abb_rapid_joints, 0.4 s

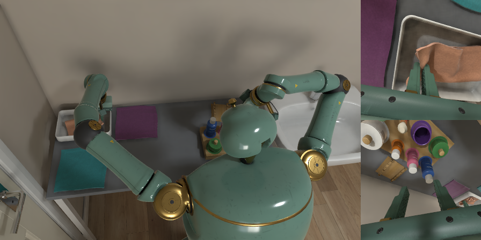R joints 139 43 -74 132 -102 104 -158, 409 -99 221, 32 26 -91, -64 77 0, 48. L joints -42 137 43 68 141 -91 35, 645 427 47, 0 11 -99, 10 99 11, 5. Torso joints 139. Base. Camera -149 337 996, 58 -21 -79, -27 -96 6
T_ROB_R: MoveAbsJ [138.9,43.2,-74.0,132.5,-102.2,104.3,-157.6], vmax, fine, tool0;
T_ROB_R: g_MoveTo 48.3;
T_ROB_L: MoveAbsJ [-41.6,137.3,42.7,67.7,140.9,-91.1,34.9], vmax, fine, tool0;
T_ROB_L: g_MoveTo 5.4;
Set_torso [139.1];
Set_base [0.0,0.0,0.0];

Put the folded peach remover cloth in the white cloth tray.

T_ROB_R: MoveAbsJ [138.8,43.2,-74.0,132.5,-102.2,104.3,-157.6], vmax, fine, tool0;
T_ROB_L: MoveAbsJ [-42.8,137.6,44.7,66.8,140.5,-92.5,39.9], vmax, fine, tool0;
T_ROB_L: g_MoveTo 4.0;
Set_base [0.2,0.1,0.0];
